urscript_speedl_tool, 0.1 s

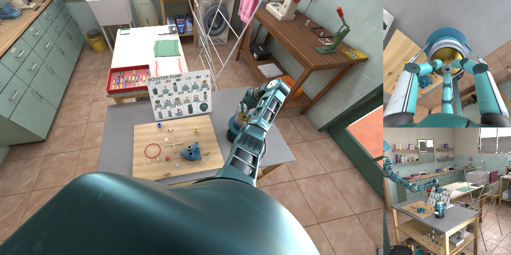R 292 618 481, 0 100 -1, 46 0 -89, 25, tips 0 -21 152, 18 11 152, -18 11 152. Base. Head 34 57. Camera 866, 0 84 54, 100 0 0

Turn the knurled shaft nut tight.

speedl(in_tool([0.000, 0.000, 0.000, 0.01, 0.04, -1.44]), a=5)
rq_move(204)
set_thumb([0.000, 0.000, 0.000])
set_index([0.000, 0.000, 0.000])
set_middle([0.000, 0.000, 0.000])
set_base([0.000, 0.000, 0.00])
set_head([0.00, 0.00])
